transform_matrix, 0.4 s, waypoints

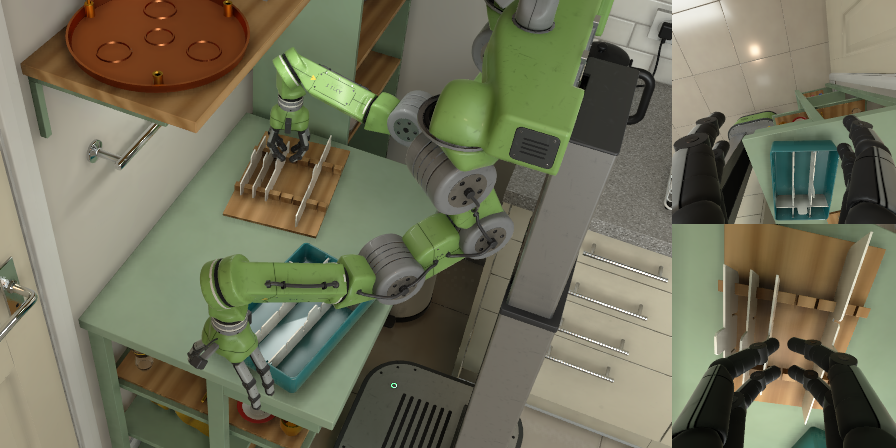R 543 -250 856, 0 0 -100, -95 -31 0, 8, tips 19 -12 146, 18 12 146, -18 12 146, -18 -12 146. L 346 462 972, 0 -1 -100, 97 -26 0, 126, tips 18 74 147, 18 -74 147, -18 -74 147, -18 74 147. Base. Camera -60 1252 2269, 21 -67 -71, -93 -37 8
right matrix: 0.309 -0.951 -0.001 0.543 -0.951 -0.309 -0.003 -0.250 0.003 0.002 -1.000 0.856; gripper: 0.008; thumb: 0.019 -0.012 0.146; index: 0.018 0.012 0.146; middle: -0.018 0.012 0.146; ring: -0.018 -0.012 0.146
left matrix: 0.260 0.966 0.002 0.346 0.966 -0.260 -0.006 0.462 -0.005 0.004 -1.000 0.972; gripper: 0.126; thumb: 0.018 0.074 0.147; index: 0.018 -0.074 0.147; middle: -0.018 -0.074 0.147; ring: -0.018 0.074 0.147
base: 0.000 0.000 0.000

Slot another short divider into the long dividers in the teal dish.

right matrix: 0.112 -0.994 0.005 0.573 -0.994 -0.113 -0.008 -0.305 0.008 -0.004 -1.000 0.857; index: 0.018 0.011 0.146; ring: -0.018 -0.011 0.146
left matrix: 0.260 0.966 0.001 0.346 0.966 -0.260 -0.005 0.462 -0.005 0.003 -1.000 0.972
